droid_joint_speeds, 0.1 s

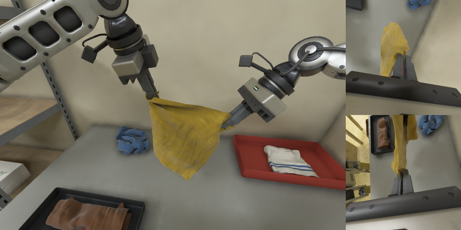R joints 130 62 -123 108 -46 60 -46, 429 -179 292, 11 60 -79, 98 -18 -1, 2. L joints 98 19 -66 86 87 -96 -37, 496 11 362, 29 -27 -92, 92 -21 35, 5. Torso joints 418. Base. Head -6 32. Camera 129 -9 513, 85 -9 -52, -10 -100 0

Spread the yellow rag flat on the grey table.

[0.02, 0.02, 0.01, 0.00, 0.00, 0.04, 0.01, 1.00, -0.04, 0.04, 0.03, 0.00, 0.04, 0.01, 0.00, 0.94, 0.000, 0.000, 0.000, 0.00, 0.00, 0.00]
